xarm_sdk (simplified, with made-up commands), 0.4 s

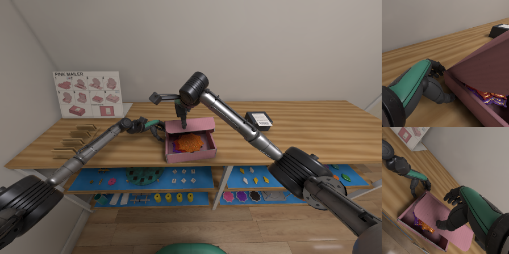R 538 39 213, 4 1 -100, 96 29 5, 60, tips 15 9 124, 21 85 126, 4 84 125, -13 85 122, -27 87 109. L 620 145 43, -7 -57 -82, -96 25 -9, 63, tips 15 -8 125, 21 -86 126, 4 -86 125, -12 -86 121, -27 -89 109. Base. Head 0 37. Camera 123 1 547, 74 0 -67, 0 -100 0
right.set_servo_cartesian([538.4, 38.9, 213.1, 177.4, 0.1, 106.7])
right.set_gripper_position(535)
right.move_thumb(15.3, 8.9, 124.3)
right.move_index(20.7, 84.8, 125.7)
right.move_middle(3.9, 83.9, 124.7)
right.move_ring(-12.9, 84.7, 121.7)
right.move_little(-27.1, 87.0, 109.5)
left.set_servo_cartesian([619.5, 144.7, 43.0, -173.7, -34.3, -108.0])
left.set_gripper_position(554)
left.move_thumb(15.3, -8.1, 124.5)
left.move_index(20.6, -85.7, 125.5)
left.move_middle(4.4, -85.6, 125.0)
left.move_ring(-12.2, -86.0, 121.3)
left.move_little(-27.2, -88.6, 109.4)
base.move(0.0, 0.0, 0.0)
head.move(0.0, 37.2)

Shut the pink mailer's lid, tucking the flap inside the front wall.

right.set_servo_cartesian([501.5, 29.8, 172.3, 172.7, -0.2, 106.9])
right.set_gripper_position(549)
right.move_thumb(15.4, 8.6, 124.3)
right.move_index(21.0, 85.3, 125.7)
right.move_ring(-13.0, 84.6, 121.7)
right.move_little(-27.2, 86.9, 109.5)
left.set_servo_cartesian([619.5, 144.5, 43.1, -173.7, -34.3, -107.9])
left.set_gripper_position(552)
left.move_thumb(15.2, -8.4, 124.5)
left.move_index(20.6, -86.5, 125.2)
left.move_middle(4.4, -85.6, 125.4)
left.move_ring(-12.2, -85.9, 120.8)
head.move(0.1, 37.2)
